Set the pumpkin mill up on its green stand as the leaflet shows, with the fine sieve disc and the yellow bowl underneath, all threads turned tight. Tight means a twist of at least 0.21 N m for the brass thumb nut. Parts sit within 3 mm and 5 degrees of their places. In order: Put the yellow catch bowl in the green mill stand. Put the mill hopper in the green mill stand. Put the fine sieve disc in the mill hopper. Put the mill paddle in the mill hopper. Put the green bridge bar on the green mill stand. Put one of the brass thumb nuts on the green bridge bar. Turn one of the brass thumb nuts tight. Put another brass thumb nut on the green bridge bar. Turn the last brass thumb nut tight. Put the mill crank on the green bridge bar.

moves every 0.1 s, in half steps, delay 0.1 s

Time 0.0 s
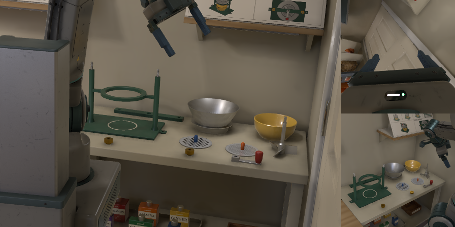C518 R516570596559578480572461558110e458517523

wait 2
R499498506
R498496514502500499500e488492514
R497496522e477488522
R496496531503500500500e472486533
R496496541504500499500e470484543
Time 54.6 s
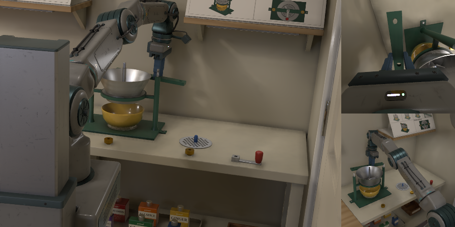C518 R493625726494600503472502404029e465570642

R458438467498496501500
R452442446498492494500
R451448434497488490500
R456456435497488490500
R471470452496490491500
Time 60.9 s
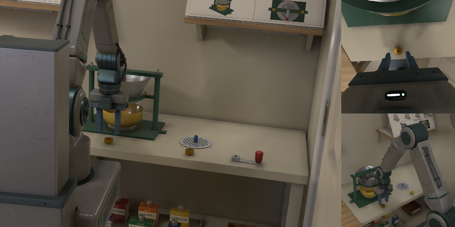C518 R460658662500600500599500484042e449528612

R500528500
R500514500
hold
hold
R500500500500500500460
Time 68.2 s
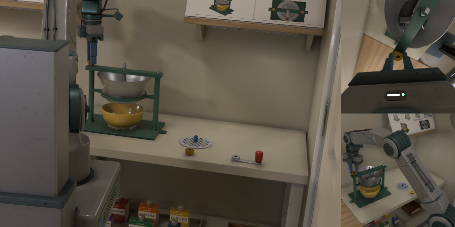C518 R440612707501600502533501406025e432535620

hold
hold
hold
hold
hold
R503502500
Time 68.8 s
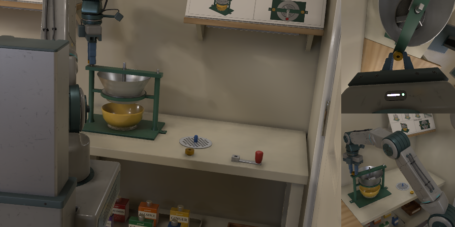C518 R440612707501600502527502404038e431535620

hold
R500498500500490500500
R498500501500450500500
R497500500499406498500
R499498498500384497500
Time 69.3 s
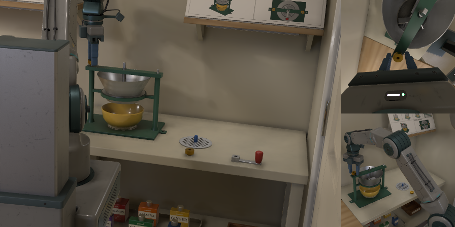C518 R440613707500600502542502409038e432535620

R500498500500380497500
R503500500499382498500
R503500500499382498500
R500500500500380497500
R499498498500380497500
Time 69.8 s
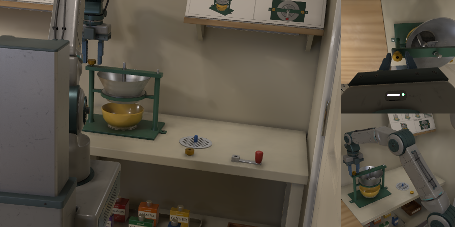C518 R441613707500600502600500497038e440534620

R500498500500382497500
R501500502499382498500
R500500500499380498500
R500500500500380497500
R499498498500380497500
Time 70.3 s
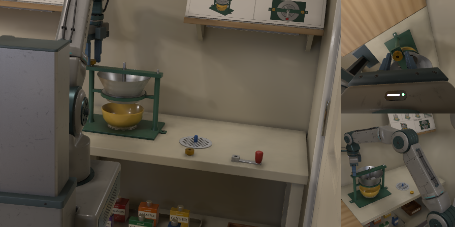C518 R440612707500600502546498589038e447534620

R499500498500390497462
R500500500499432498500e506500501
R500500500500476500500
R500500500500496500500
R500500500500508500500
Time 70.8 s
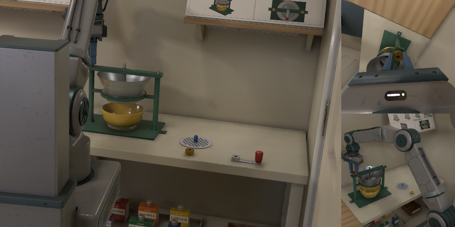C518 R440612707500600503472498596025e450534620

R500500500500550500500
R500500500500596503500
R500500500500616503500
R501500502501618502500
R501500502501620502500
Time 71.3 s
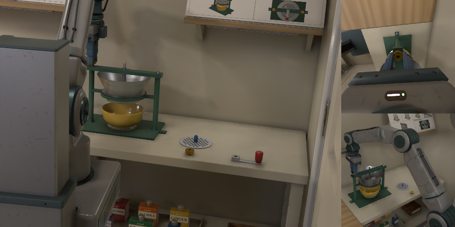C518 R440612707500600502530498595025e447534620

R501500502502620503500
R501500502502620503500
R501500502502620503500
R503500500502618503500
R504500502502618503500
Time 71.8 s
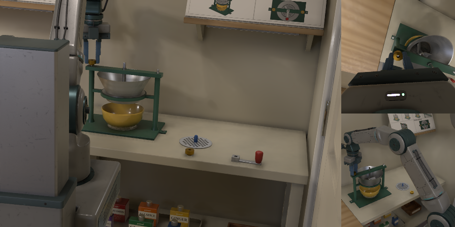C518 R440612707501600502599499514025e440534620

R504500502500620503500
R504500502501620504500
R504500502502620503500
R504500502501612502500
R504500502501570502500
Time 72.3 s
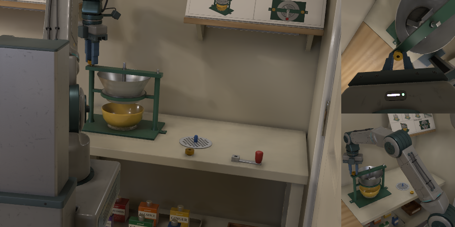C518 R440612707501600502556501417025e433535620

R504500502503524500513
R506500501503504500500
hold
R500500500
hold
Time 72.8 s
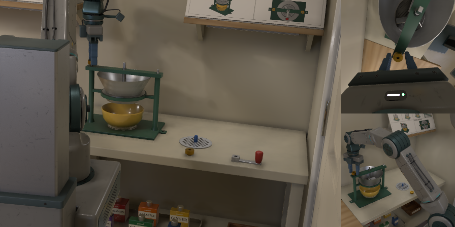C518 R441612707501600502527502404038e431535620

hold
hold
R496500498500450500497
R493500498499402498500
R499500498500386497500
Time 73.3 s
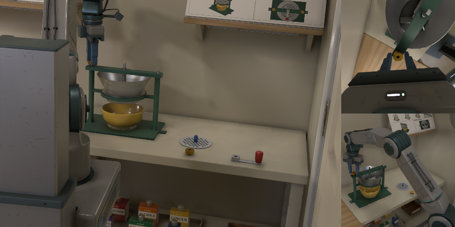C518 R440612707500600503551502414035e432534620

R500500500500384497500
R500500500499384498500
R501500502499384498500
R501500502500384497500
R500498500500384497500
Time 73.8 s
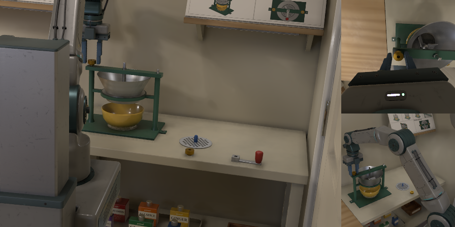C518 R440612707500600502600500505035e439534620

R502498499500384497500
R503500500500384497500
R500500500499386498500
R500500500498386497500
R500500500500384497500
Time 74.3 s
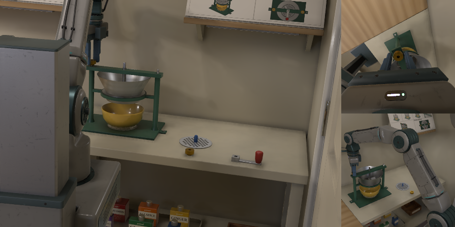C518 R440612707500600502542498591035e446534620

R500500500500384497500
R502500499500384497500
R500502500499384498500
R500500500499384498500
R501500502499392498465
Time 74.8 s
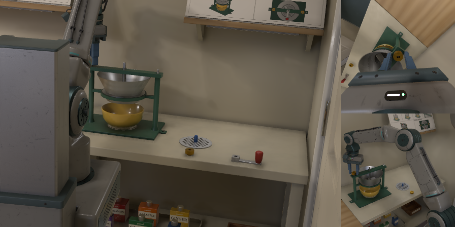C518 R440612707500600502439499579035e453535620

R501500502500432500500
R502500499
hold
R502500499500508500500
R500500497500550500500
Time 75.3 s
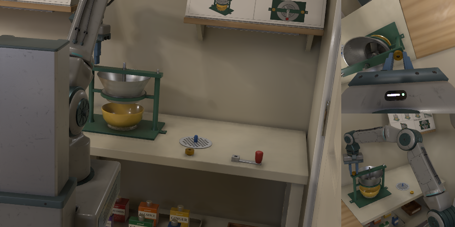C518 R441612707500600502413499549025e456536621

R500500497501594502500
R499500498501614502500
R499500498501618502500
R499500498502618503500
R497500500502616503500
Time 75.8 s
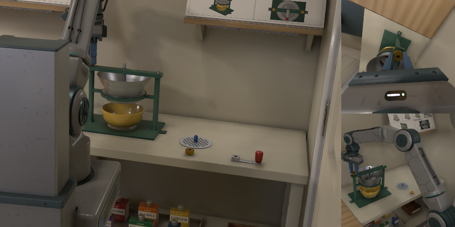C518 R441612707501600502483498599025e451535620

R497500500502616503500
R497500500502616503500
R497500500502616503500
R498500501502616503500
R498500501502616503500
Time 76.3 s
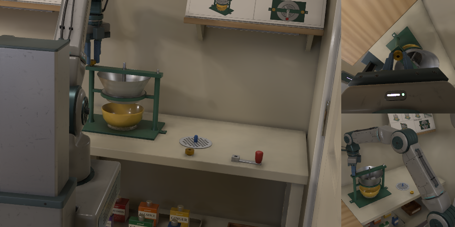C518 R440612707501600502580498560025e444534620

R498500501502616503500
R498500501502616503500e469502498
R498500501502616503500
R498500501501616504500
R498500501501616504500
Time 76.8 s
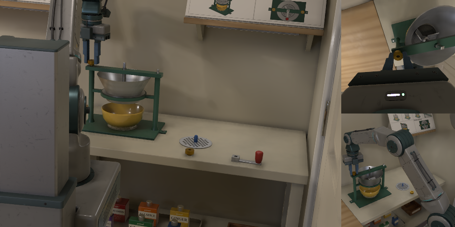C518 R440612707501600502590500457025e436534619

R498500501502616503500
R498500501502608503500
R498500501502568503500
R499500498502524503510
hold
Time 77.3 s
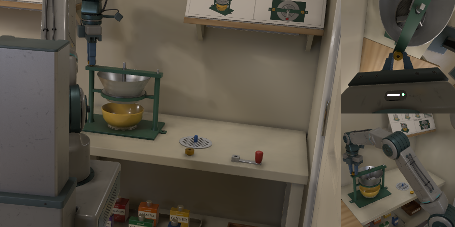C518 R440612707501600501528501404025e431535620

hold
R501500502
R501500502500492500500
R500500500500452497500
R500500500500408497500
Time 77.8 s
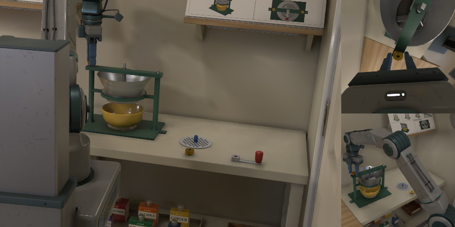C518 R440612707500600502534502406035e431535620

R502500499499388498500
R503500500499384498500
R500500500500384497500
R500500500500384497500
R502500499499384498500
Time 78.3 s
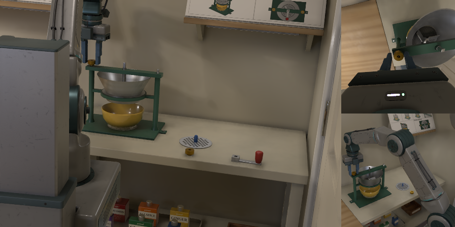C518 R440613707501600503598500483035e437534619

R503500500499384498500
R501500502500384497500
R500500500500384497500
R500500500499384498500
R503500500499384498500
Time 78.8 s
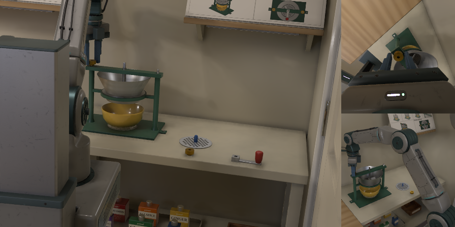C518 R440613707500600502561498579035e444534620

R503500500500384497500
R500500500500384497500
R500500500499386498500
R500500500499386498500
R500500500500384497500
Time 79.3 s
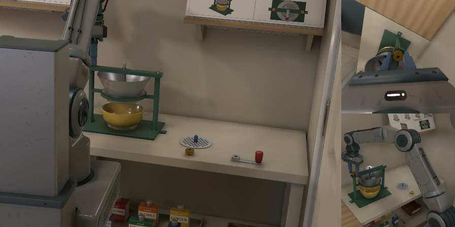C518 R440613707500600502458498591035e451535620

R500498500500392497465
R500500500500432500500
R502500499500476500500
R502500499
hold
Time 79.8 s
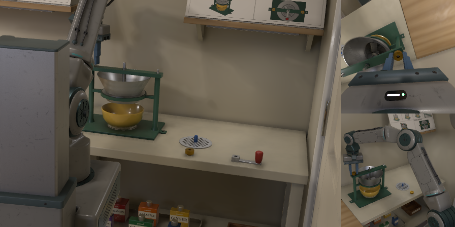C518 R440612707501600502412499548025e456536621

hold
R502500499500550500500
R500500500500598503500
R499500498500616503500
R499500498502616503500
R499500498502616503500
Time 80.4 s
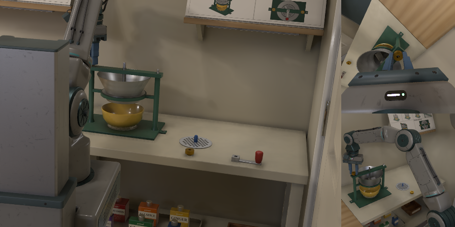C518 R440612707501600502453499588025e452536621

R499500498502616503500
R498500501502616503500
R498500501502616503500
R498500501502616503500
R498500501502616503500
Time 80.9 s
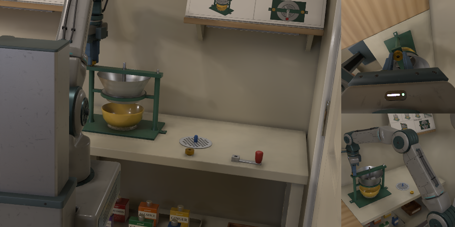C518 R440613707501600502556498583025e445534620

R498500501502616503500
R498500501502616503500
R498500501502616503500
R498500501502616503500e469500498
R498500501502616503500
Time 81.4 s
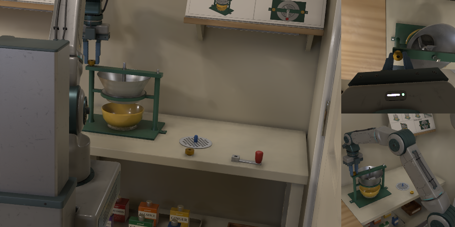C518 R440613707501600502599499488025e439534620

R498500501502616503500
R497500500501616504500
R497500500502608503500
R497500500502566503500
R497500500502524503510
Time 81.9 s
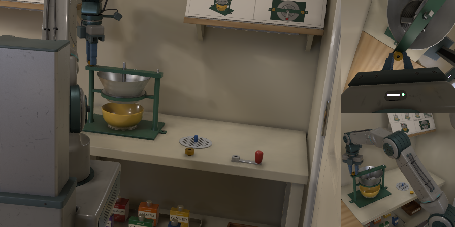C518 R440613707501600502537501407025e431535620

hold
R500500500
hold
R502500499500490500500
R500500500499450498500
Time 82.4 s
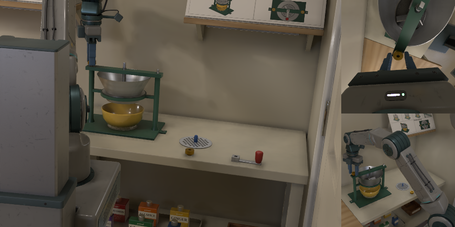C518 R439613707500600502527502404035e431535620

R500500500499408498500
R503500500500388497500
R503500500500384497500
R500500500499384498500
R500500500499384498500
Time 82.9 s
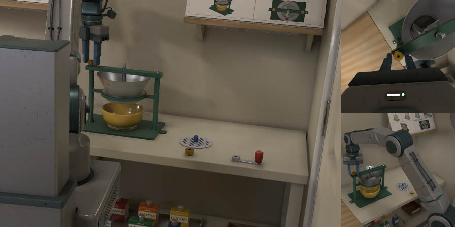C518 R440613707501600502588501452035e436534620

R502500499500384497500
R502498499500384497500
R501500502499384498500
R501500502499384498500
R500500500500386497500
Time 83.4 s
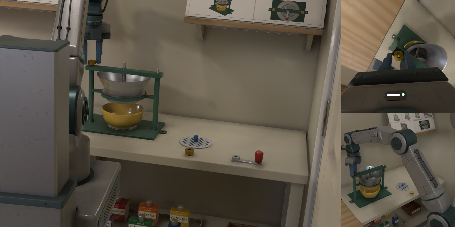C518 R440613707500600502583498556035e443534620

R502500499500386497500
R502500499499384498500
R501500502499384498500
R500500500500384497500
R500500500500384497500
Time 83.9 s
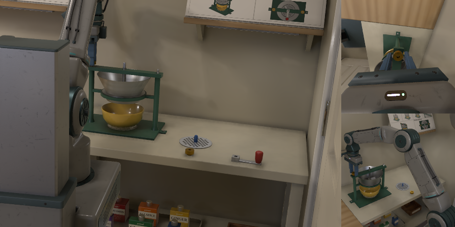C518 R440613707500600502489498599035e450535620

R500500500499384498500
R501500502499392498465
R501500502500432500500
hold
hold
